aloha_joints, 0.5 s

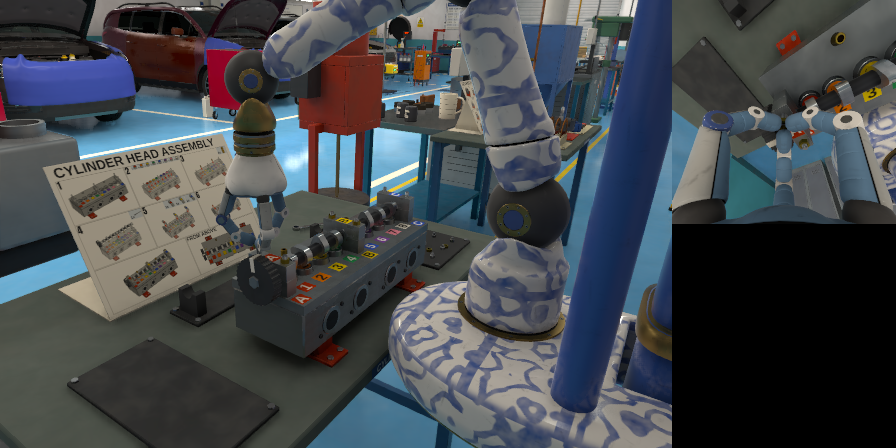R joints 6 16 41 111 -12 57 -166, 406 195 191, 0 0 -100, -89 -46 0, 8, tips 0 -12 132, 10 5 131, -11 6 131. Torso joints 510. Base. Camera -86 712 507, 52 -77 -37, -82 -57 2
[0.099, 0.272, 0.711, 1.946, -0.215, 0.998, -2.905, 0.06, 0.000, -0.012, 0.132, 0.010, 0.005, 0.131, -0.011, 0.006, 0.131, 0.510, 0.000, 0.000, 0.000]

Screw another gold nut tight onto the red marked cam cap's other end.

[0.300, 0.363, 0.876, 1.932, -0.168, 1.002, -3.011, 0.00, 0.000, -0.008, 0.129, 0.006, 0.002, 0.128, -0.007, 0.003, 0.128, 0.511, 0.000, 0.000, 0.000]
